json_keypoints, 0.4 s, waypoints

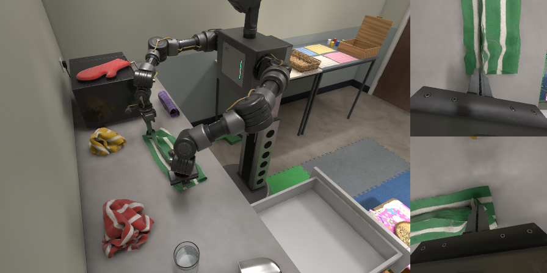R 594 -35 958, 0 8 -100, 5 -100 -8, 2. L 564 374 959, -9 -38 -92, -99 10 5, 2. Camera 766 1016 1739, -33 -70 -63, -90 43 0
{"right": {"points": [594.1, -44.5, 1077.6, 593.7, -24.3, 958.8, 594.7, -46.1, 957.1]}, "left": {"points": [574.5, 419.7, 1069.0, 553.2, 375.1, 959.1, 575.0, 372.9, 958.0]}}

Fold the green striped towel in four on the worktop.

{"right": {"points": [605.2, -39.0, 1055.8, 605.3, -22.8, 936.5, 605.4, -43.0, 935.5]}, "left": {"points": [587.6, 420.2, 1047.8, 566.9, 376.6, 937.4, 586.7, 374.4, 936.4]}}
